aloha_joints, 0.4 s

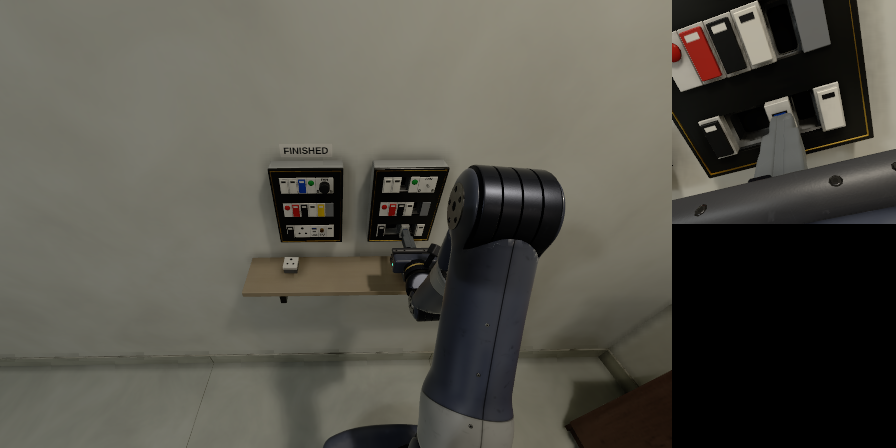R joints 11 39 120 -11 -71 4, 576 -56 959, 100 0 2, 0 -100 0, 0. Torso joints 423. Base. Camera 24 152 1459, 77 -1 -64, -2 -100 0
[0.189, 0.688, 2.090, -0.200, -1.236, 0.075, 0.00, 0.423, 0.000, 0.000, 0.000]

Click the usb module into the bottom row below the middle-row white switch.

[0.179, 0.704, 2.037, -0.192, -1.203, 0.078, 0.00, 0.423, 0.000, 0.000, 0.000]
